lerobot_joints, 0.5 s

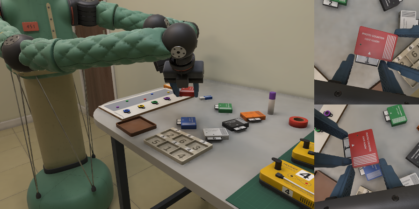R joints 73 -13 -64 41 -89 94 -86, 846 355 919, -42 38 -82, 67 74 0, 49. L joints 65 55 -67 109 59 -98 96, 782 361 918, 21 22 -95, 74 -67 1, 48. Torso joints 657. Camera 1453 -57 1141, -84 42 -33, 46 88 -5
{"right_j1.pos": 73.0, "right_j2.pos": -13.3, "right_j3.pos": -63.9, "right_j4.pos": 41.2, "right_j5.pos": -88.9, "right_j6.pos": 93.6, "right_j7.pos": -86.3, "right_grip.pos": 44, "left_j1.pos": 65.2, "left_j2.pos": 55.4, "left_j3.pos": -67.3, "left_j4.pos": 109.2, "left_j5.pos": 58.8, "left_j6.pos": -97.9, "left_j7.pos": 95.9, "left_grip.pos": 43, "t1.pos": 657.2}

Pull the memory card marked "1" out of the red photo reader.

{"right_j1.pos": 73.0, "right_j2.pos": -13.3, "right_j3.pos": -63.9, "right_j4.pos": 41.2, "right_j5.pos": -88.9, "right_j6.pos": 93.6, "right_j7.pos": -86.3, "right_grip.pos": 32, "left_j1.pos": 65.1, "left_j2.pos": 55.5, "left_j3.pos": -67.2, "left_j4.pos": 109.2, "left_j5.pos": 58.8, "left_j6.pos": -97.6, "left_j7.pos": 95.4, "left_grip.pos": 26, "t1.pos": 657.2}
